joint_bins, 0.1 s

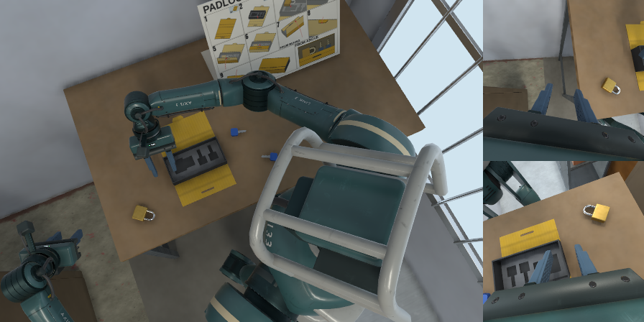R joints 72 4 -71 59 -82 97 -91, 460 51 65, -45 31 -84, 58 82 -1, 43. L joints 43 58 -28 95 -99 83 -26, 524 333 114, 34 -37 -87, -73 -68 0, 42. Torso joints 397. Base. Camera 134 146 1030, 16 -24 -96, -81 -59 1

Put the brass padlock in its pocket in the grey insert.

125 132 130 139 126 117 153 140 128 128 128 128 128 128 128 96 128 128 128 128
